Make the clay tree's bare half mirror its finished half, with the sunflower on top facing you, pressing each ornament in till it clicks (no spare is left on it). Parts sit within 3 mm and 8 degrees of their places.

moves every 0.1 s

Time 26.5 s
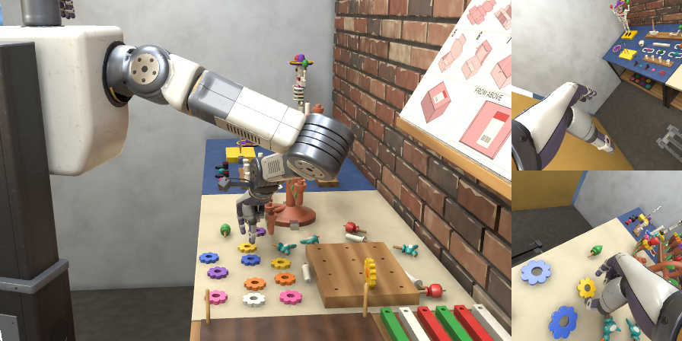C516 R494639590500600500465500594032t515514624i515579625m506544574r490540566l478539560e528560496 L359503673500600500473500404096t515512623i521394624m504394625r487393622l472396602e294502616

hold
R500500500
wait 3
R500504500
R500508500
R499513500500499499500
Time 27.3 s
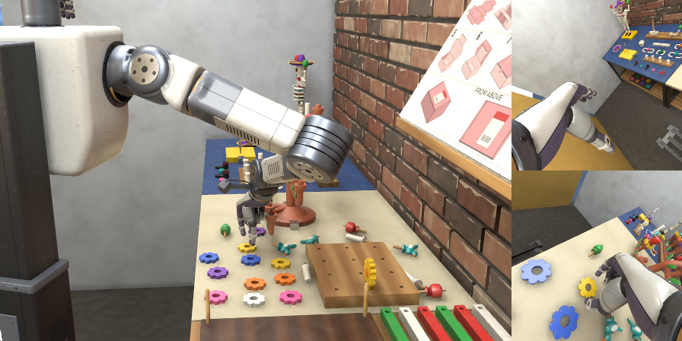C516 R494641590500600500465500594032t515514624i515579625m506544574r490540566l478539560e528561496 L359503674500600500473500404096t515512623i521394624m504394625r487393622l472396602e294502616

R499516500
R500514500
R500509500
R500504501
hold
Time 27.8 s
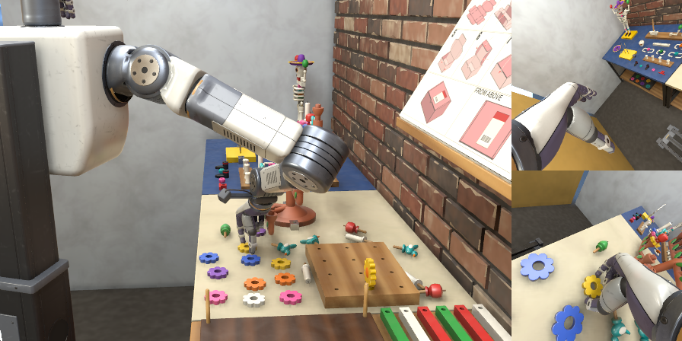C516 R494646590501600500464500593032t515514624i515579625m506544574r490540566l478539560e526565496 L359503674500600500473500404096t515512623i521394624m504394625r487393622l472396602e294502616

R500500500
hold
hold
R500501500t500506500i500495500
hold
Ri500495500
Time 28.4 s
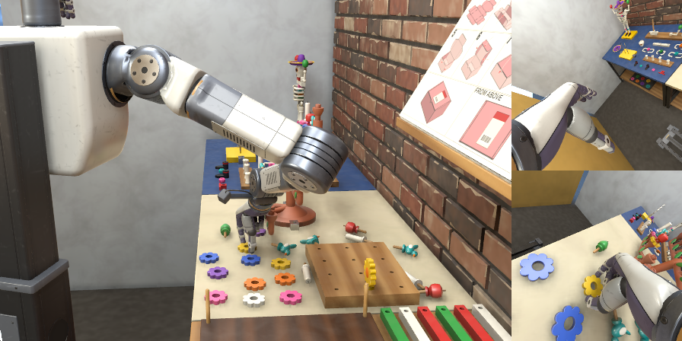C516 R494646590501600500464500593026t515519624i515576625m506544574r490540566l478539560e526566496 L359503673500600500473500404096t515512623i521394624m504394625r487393622l472396602e294502616

Rt500504500i500495500
Ri500495500
Rt500499500i500499500
Rt500505499i501493499m500500499r500500499l500500499
Rt501512498i502487498m500500497r500500497l501500497
R500498500t501517496i502483496
R500494501t501516497m500500497r500500497
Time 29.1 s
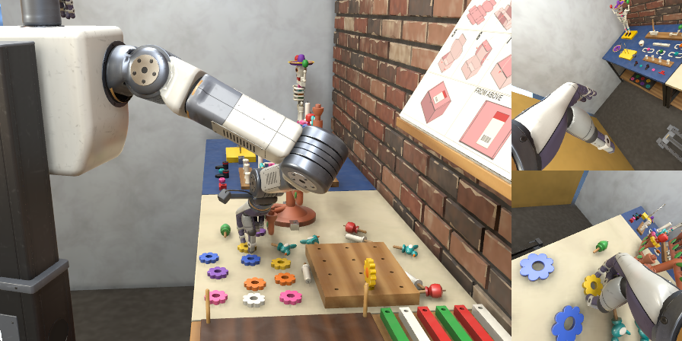C516 R494646590501600500464500593023t515521624i516573625m506544572r490540564l479539558e526565496 L359503674500600500473500404096t515512623i521394624m504394625r487393622l472396602e294502616

R498485505t501517496i501483496m500500497r500500497l501500498
R495476510m500500497l501500498
R493467521500498500500m500500497r500500497l500500498
R494463531500496501500m500500497r500500497l500500498
R501460541500494501500
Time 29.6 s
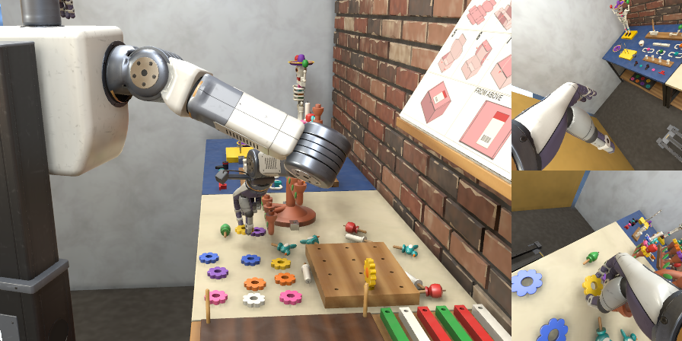C516 R492634597501600500462500592022t515521624i514573625m506544568r490540560l479540555e528564501 L359503673500600500473500404096t515512623i521394624m504394625r487393622l472396602e294502616

R510462546500494500500m500500497r500501497l500501498
R520466550500496500500
R526472551m500500497l500501498
R529482549500499501500
R528491545m500501498r499501499l500501499
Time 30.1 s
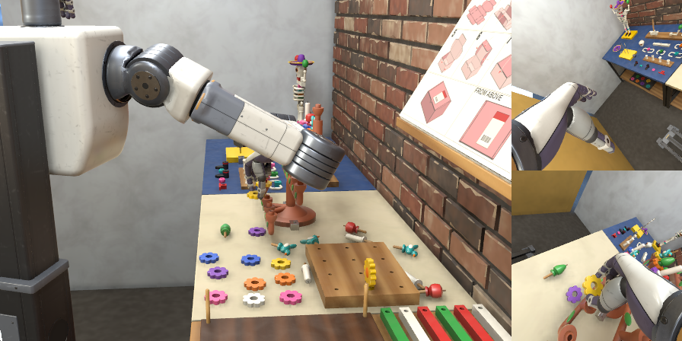C516 R501619620500600500456500590022t515521624i514573625m506544564r490541557l479541552e527571519 L359503673500600500473500404096t515512623i521394624m504394625r487393622l472396602e294502616

R520499533
R512501521
R506502509r500502499
R503501504
hold
